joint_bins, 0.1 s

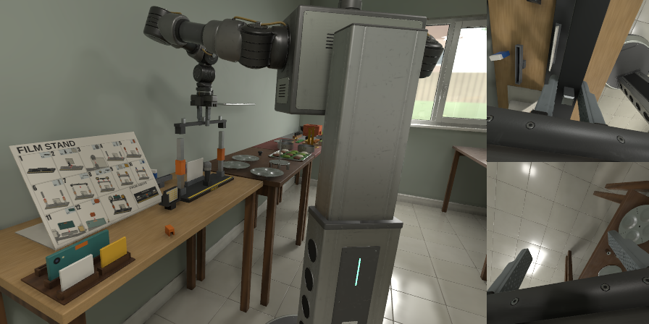R joints 115 30 -115 99 -75 20 156, 544 -249 369, 0 0 -100, 0 100 0, 110. L joints 114 55 -122 111 -74 9 -71, 467 411 300, -1 0 -100, -56 -83 0, 28. Torso joints 857. Camera -753 397 417, 96 -14 -23, -13 -99 4

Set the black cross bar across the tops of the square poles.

128 128 128 128 128 129 128 255 129 128 128 128 128 129 128 0 127
